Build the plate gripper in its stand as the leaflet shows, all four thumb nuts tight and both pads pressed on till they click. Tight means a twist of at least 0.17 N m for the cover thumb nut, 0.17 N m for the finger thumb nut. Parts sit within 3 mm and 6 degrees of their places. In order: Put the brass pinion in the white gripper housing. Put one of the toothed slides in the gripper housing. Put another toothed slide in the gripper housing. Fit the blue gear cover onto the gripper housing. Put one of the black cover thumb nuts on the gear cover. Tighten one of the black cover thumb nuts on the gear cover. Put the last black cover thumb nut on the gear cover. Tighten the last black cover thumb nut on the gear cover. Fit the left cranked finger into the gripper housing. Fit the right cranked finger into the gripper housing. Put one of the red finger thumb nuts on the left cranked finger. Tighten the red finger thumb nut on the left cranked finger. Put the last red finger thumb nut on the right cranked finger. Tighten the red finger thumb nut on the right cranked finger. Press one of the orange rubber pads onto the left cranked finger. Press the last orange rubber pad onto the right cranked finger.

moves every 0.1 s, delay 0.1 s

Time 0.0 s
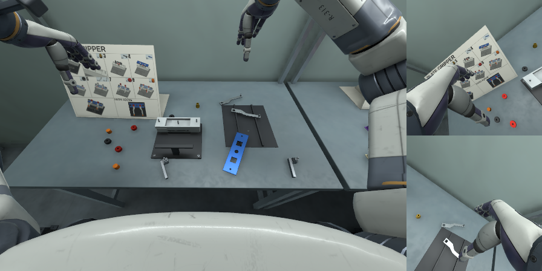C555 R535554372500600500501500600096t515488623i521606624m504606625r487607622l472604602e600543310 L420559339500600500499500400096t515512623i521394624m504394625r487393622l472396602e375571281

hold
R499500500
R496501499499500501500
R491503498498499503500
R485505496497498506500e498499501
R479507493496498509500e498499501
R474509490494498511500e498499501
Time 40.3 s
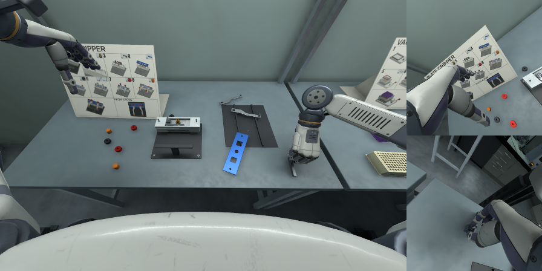C555 R588619307500600501487501401003t515533624i516559625m507544568r491540561l479540555e637564269 L420558339500600500499500400096t515512623i521394624m504394625r487393622l472396602e374571281

R459481516500516501500t502516495m500500497r500500497l500501498e488498525
R450486519500520500500e485500529
R447488520500522500500m500500497r499501498l500501498e483500530
R447489519500522501500
R447488520500522501500
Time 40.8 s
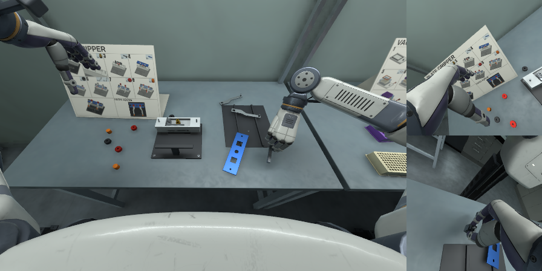C555 R566611315501600501458501409003t515533624i516559625m507544564r490540557l479541552e631564281 L420559339500600500499500400096t515512623i521394624m504394625r487393622l472396602e375571281

R446488520500522501500m500501499r500502499l500501499
R446488520500523501500
R446489520501523501500e478496525
R447488520501522501500e476494525
R448488520501522501500e475494524
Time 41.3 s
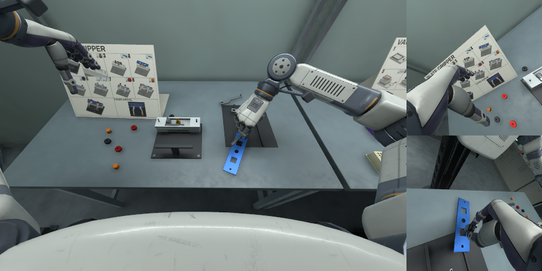C555 R537605326501600500424501435004t515533624i516559625m507545563r490542556l478542551e618563298 L420559339500600500499500400096t515512623i521394624m504394625r487393622l472396602e375571281

R446488520501522501500e474496523
R446489520501522501500e472493523
R446489520500522501500
R447489520500523500500
R447488520501523500500
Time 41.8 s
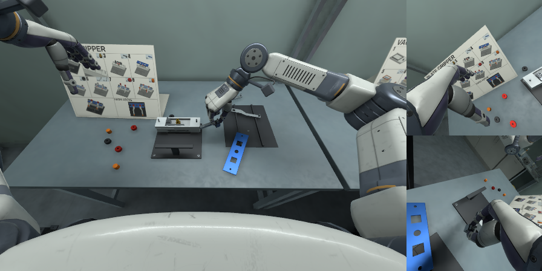C555 R512599335500600500407500464004t515533624i516559625m507545563r490542556l478542551e606561307 L420559339500600500499500400096t515512623i521394624m504394625r487393622l472396602e375571281

R447488520502522501500e465485519
R447490520501522501500e464484517
R456500517501518501500e470491513
R474518510501511501500e482502507
R490524505501505501500e494509502
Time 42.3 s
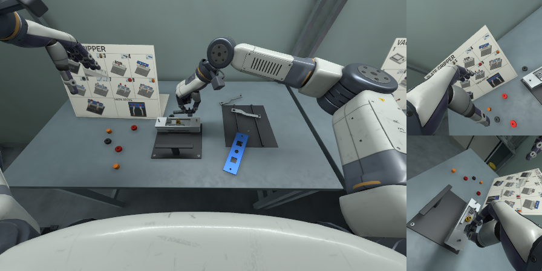C555 R488596344500600500400500498004t515533624i516559625m507545563r490542556l478542551e589555317 L420559339500600500499500400096t515512623i521394624m504394625r487393622l472396602e375571281

R499516502e500507500
Rt503516495r500501500e500502500
R500500500501500500500
hold
R500500500
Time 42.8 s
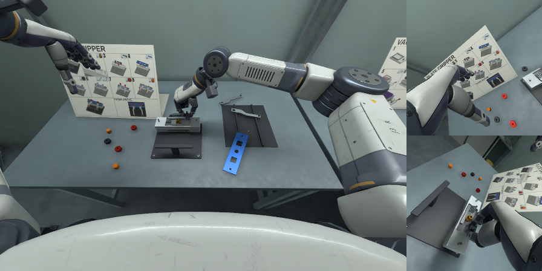C555 R487602345500600501400500501004t516533624i516559625m507545563r490543556l478542551e587556317 L420558339500600500499500400096t515512623i521394624m504394625r487393622l472396602e375571281

R500502499502500502500
R500504498504500504500
R499506497505500505500
R499506498504499504500
R499506498502499503500
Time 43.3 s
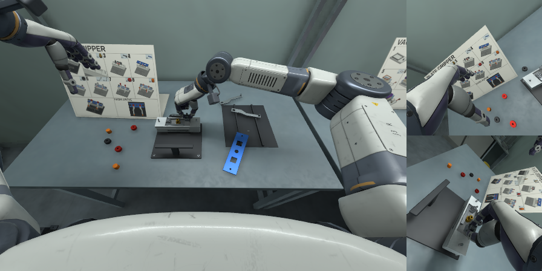C555 R486604344494600506400494500004t516533624i516559625m507545563r490543556l478542551e589559316 L420558339500600500499500400096t515512623i521394624m504394625r487393622l472396602e374571281

R500505500
R500505500
R500506500
R500506499
R500506500
